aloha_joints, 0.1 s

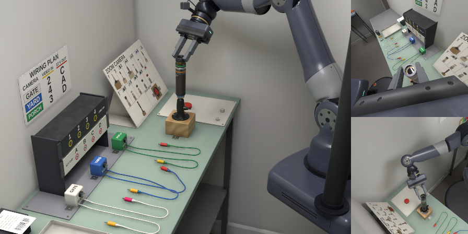R joints -2 42 58 47 93 73, 564 178 275, -20 73 -66, 97 26 0, 34. Torso joints 406. Camera -671 1115 912, 70 -52 -49, -60 -80 0
[-0.027, 0.736, 1.021, 0.826, 1.623, 1.273, 0.31, 0.406]

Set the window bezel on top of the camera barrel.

[-0.027, 0.739, 1.028, 0.826, 1.616, 1.266, 0.26, 0.406]
